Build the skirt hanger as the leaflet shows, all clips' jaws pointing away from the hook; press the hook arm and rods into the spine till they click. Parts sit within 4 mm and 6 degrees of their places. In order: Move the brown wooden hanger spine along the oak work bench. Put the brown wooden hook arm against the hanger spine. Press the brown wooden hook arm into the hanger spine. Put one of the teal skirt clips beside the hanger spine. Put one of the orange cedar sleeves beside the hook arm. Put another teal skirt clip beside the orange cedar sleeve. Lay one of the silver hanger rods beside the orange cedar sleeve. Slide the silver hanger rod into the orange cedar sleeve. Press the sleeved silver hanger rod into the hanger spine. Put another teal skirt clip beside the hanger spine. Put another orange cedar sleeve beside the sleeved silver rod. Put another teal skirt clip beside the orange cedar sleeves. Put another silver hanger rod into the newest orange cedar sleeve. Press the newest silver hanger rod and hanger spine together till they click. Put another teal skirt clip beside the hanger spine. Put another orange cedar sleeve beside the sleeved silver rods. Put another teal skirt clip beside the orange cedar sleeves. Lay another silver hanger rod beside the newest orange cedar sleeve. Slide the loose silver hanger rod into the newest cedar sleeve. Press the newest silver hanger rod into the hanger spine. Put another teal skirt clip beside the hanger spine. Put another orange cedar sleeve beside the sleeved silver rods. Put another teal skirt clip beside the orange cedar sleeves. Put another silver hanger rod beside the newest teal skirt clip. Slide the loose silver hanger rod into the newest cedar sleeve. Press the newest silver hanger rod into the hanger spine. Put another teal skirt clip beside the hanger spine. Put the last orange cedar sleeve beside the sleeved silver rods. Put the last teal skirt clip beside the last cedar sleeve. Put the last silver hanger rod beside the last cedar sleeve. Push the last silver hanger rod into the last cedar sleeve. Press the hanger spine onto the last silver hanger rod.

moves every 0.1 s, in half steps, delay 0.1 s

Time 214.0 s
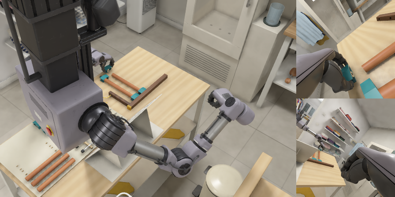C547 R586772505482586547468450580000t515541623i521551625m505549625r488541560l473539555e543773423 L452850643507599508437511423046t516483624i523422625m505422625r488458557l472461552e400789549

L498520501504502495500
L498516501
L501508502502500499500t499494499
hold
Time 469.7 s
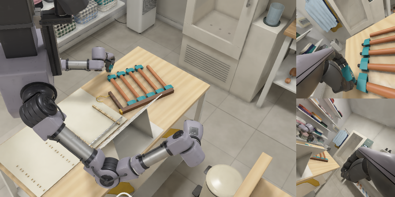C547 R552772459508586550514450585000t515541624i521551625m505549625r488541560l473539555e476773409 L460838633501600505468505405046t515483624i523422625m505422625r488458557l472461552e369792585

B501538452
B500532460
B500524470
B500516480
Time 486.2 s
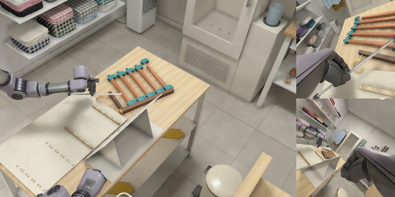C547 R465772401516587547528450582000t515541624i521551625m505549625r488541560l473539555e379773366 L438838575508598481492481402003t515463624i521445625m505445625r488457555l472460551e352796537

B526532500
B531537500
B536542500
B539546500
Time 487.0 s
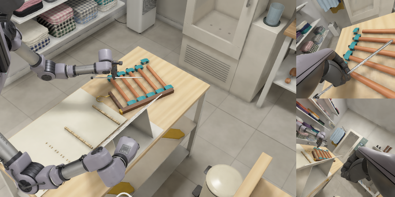C547 R494772440516587548527450582000t515541624i521551625m505549625r488541560l473539555e407773402 L468838613508598481492481402003t515463624i521445625m505445625r488457555l472460551e381796573

B542549500
B538546500
B535543500
B533539500
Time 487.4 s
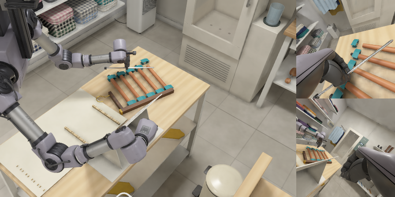C547 R512772462516587547527450582000t515541624i521551625m505549625r488541560l473539555e425773424 L485838635508598481492481402003t515463624i521445625m505445625r488457555l472460551e398796596

B528533500
B523527500
B517521499
B511513500
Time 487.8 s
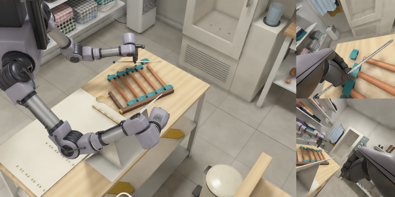C547 R523772476516587548527450582000t515541624i521551625m505549625r488541560l473539555e437773440 L497837650508598481492481402003t515463624i521445625m505445625r488457555l472460551e411796611

B505506500
hold
hold
hold
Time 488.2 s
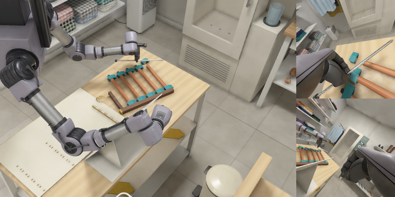C547 R525772478516587547528450582000t515541624i521551625m505549625r488541560l473539555e440773443 L499838652508598481492481402003t515463624i521445625m505445625r488457555l472460551e414796615

hold
L493500531504516499500i499511496m500507497
L484500562506530500500
L480498577508536500500
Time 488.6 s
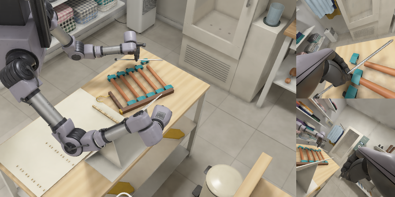C547 R525772478516587547527450582000t515541624i521551625m505549625r488541560l473539555e440773443 L498838656507598482484483403003t515463624i521445625m505445625r488457555l472460551e412796617

L482498578509536498500
L483498572507536498500
L483498572507536498500
L483498574509536498500
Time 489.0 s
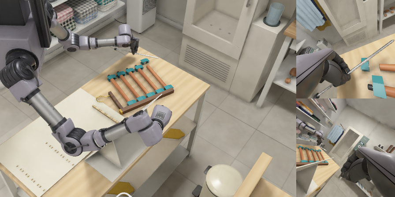C547 R525772478516587548528450582000t515541624i521551625m505549625r488541560l473539555e440773443 L493837673503599486458489410003t515463624i521445625m505445625r488457555l472460551e403793631

L482500576509536498500
L483500574509536498500
L481500574509534498500
L481500574507534498500
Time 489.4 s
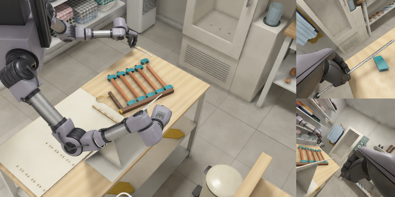C547 R525772478516587548528450582000t515541624i521551625m505549625r488541560l473539555e440773443 L489837690501600492435495424003t515463624i521445625m505445625r488457555l472460551e396786644

L481500574507536498500
L483506572509536498500
L483520568508534500500
L490546543504522499500
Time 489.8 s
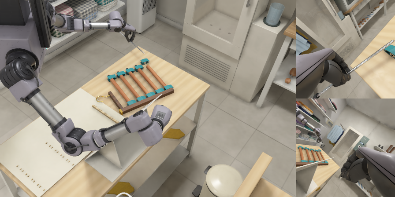C547 R525772478516587548528450582000t515541624i521551625m505549625r488541560l473539555e440773443 L485839706500600498417499445003t515463624i521445626m505445625r488457555l472460551e394778654

L499566516502510499500
L504562495
L505542489
L504520493
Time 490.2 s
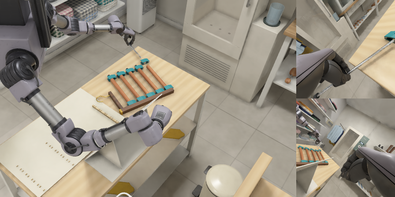C547 R525772478516587547528450582000t515541624i521551625m505549625r488541560l473539555e440773443 L485852709501600499413500451003t515463624i521445625m505445625r488457555l472460551e402780650

hold
hold
L500500500
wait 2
L502502499502498501500
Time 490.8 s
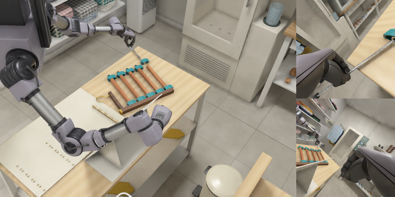C547 R525772478516587548528450582000t515541624i521551625m505549625r488541560l473539555e440773443 L485852709500600500413500451003t515463624i521445625m505445625r488457555l472460551e402780649

L502502499504496501500
L502502499
hold
hold
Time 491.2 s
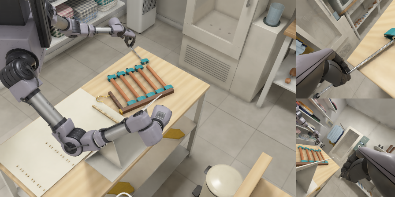C547 R525772478516587548528450582000t515541624i521551625m505549625r488541560l473539555e440773443 L485853709500600501414500450003t515463624i521445626m505445625r488457555l472460551e403781648

hold
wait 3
L498500499
hold
hold
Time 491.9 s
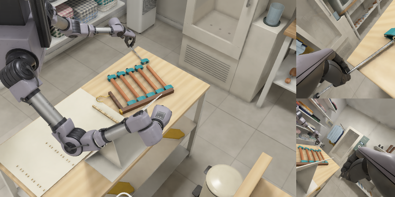C547 R525772478516587548528450582000t515541624i521551625m505549625r488541560l473539555e440773443 L485853708500600501414501450003t515463624i521445625m505445625r488457555l472460551e403781648

L500498500
hold
hold
L502498499
L505496495
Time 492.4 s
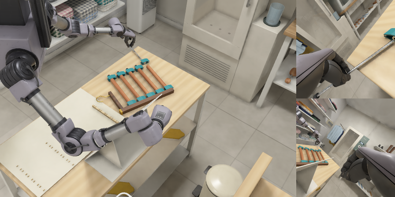C547 R525772478516587548528450582000t515541624i521551625m505549625r488541560l473539555e440773443 L485853708500600501414501450003t515463624i521445626m505445625r488457555l472460551e402781649

L507498491
L505500489
L508500486
L511500484
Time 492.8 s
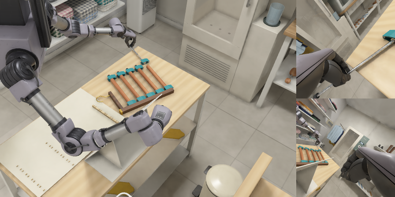C547 R525772478516587548528450582000t515541624i521551625m505549625r488541560l473539555e440773443 L487852706500600501414501450003t515463624i521445625m505445625r488457555l472460551e403782648

L512500481
L512498479
L513500477
L513500477
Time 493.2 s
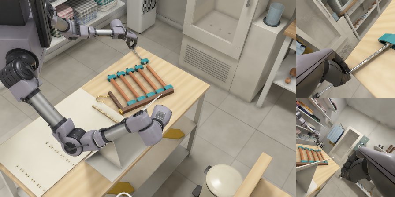C547 R525772478516587548528450582000t515541624i521551625m505549625r488541560l473539555e440773443 L489852703500600501414501450003t515463624i521445625m505445625r488457555l472460551e403783646

L510500486
hold
hold
hold
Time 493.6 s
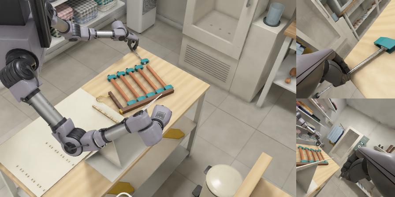C547 R525772478516587548528450582000t515541624i521551625m505549625r488541560l473539555e440773443 L491853700500600501414500450003t515463624i521445625m505445625r488457555l472460551e404784644

hold
L505500491
L511500482
L515500477
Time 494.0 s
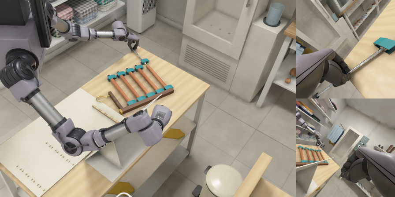C547 R525772478516587548528450582000t515541624i521551625m505549625r488541560l473539555e440773443 L492852699500600501414501450003t515463624i521445626m505445625r488457555l472460551e404784644

L515500477
L511500482
L508500486
L508500488
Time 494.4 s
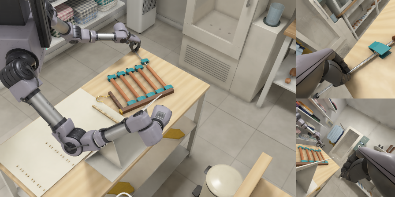C547 R525772478516587548528450582000t515541624i521551625m505549625r488541560l473539555e440773443 L495853694500600501414501450003t515463624i521445625m505445625r488457555l472460551e405786642

L505500489
L507500490
L507500490
L508500488
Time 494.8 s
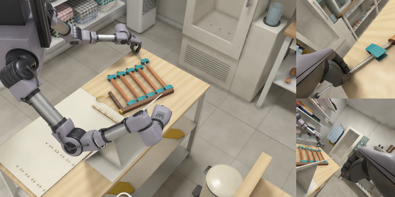C547 R525772478516587548528450582000t515541624i521551625m505549625r488541560l473539555e440773443 L496853692500600501414501450003t515463624i521445625m505445625r488457555l472460551e406787640

L508500488
L504500493
Li499512495
hold
